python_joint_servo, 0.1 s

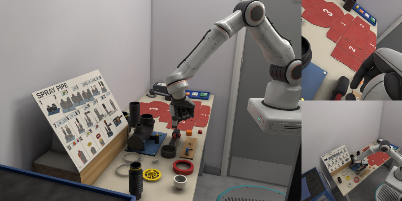R joints -24 40 97 -54 83 121, 568 95 87, 0 0 -100, -23 -97 0, 2, tips 25 50 154, 25 84 156, 9 62 105, -14 57 94, -30 56 84. Torso joints 568. Base. Camera 573 1182 586, 11 -94 -32, -99 -12 1
arm.servo_j([-0.415, 0.701, 1.693, -0.949, 1.451, 2.112])
arm.gripper.move(0.002)
arm.move_thumb(0.025, 0.050, 0.154)
arm.move_index(0.025, 0.084, 0.156)
arm.move_middle(0.009, 0.062, 0.105)
arm.move_ring(-0.014, 0.057, 0.094)
arm.move_little(-0.030, 0.056, 0.084)
torso.move(0.568)
base.move(0.000, 0.000, 0.000)

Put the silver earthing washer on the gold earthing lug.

arm.servo_j([-0.393, 0.667, 1.790, -0.865, 1.450, 2.236])
arm.gripper.move(0.003)
arm.move_thumb(0.025, 0.049, 0.155)
arm.move_index(0.025, 0.085, 0.157)
arm.move_little(-0.030, 0.056, 0.085)
